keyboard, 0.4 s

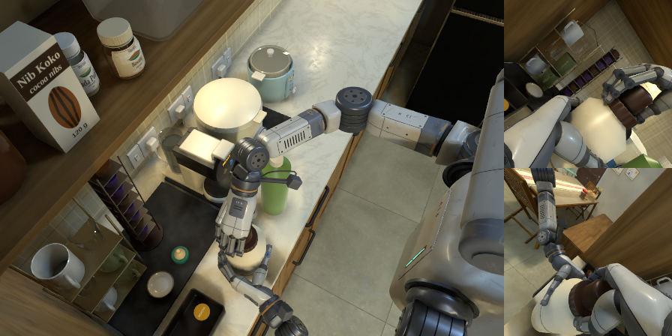R -36 826 339, 0 100 1, -34 1 -94, 59, tips 15 11 124, 21 86 126, 4 85 125, -13 79 122, -27 81 110. L -34 900 334, -1 -1 100, 100 1 1, 96, tips 16 11 123, 21 -105 123, 4 -104 126, -13 -104 122, -28 -104 103. Camera 1087, -2 84 54, 100 2 0

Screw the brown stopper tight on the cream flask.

R> d1 r1 s2 e33 x15 L> x10
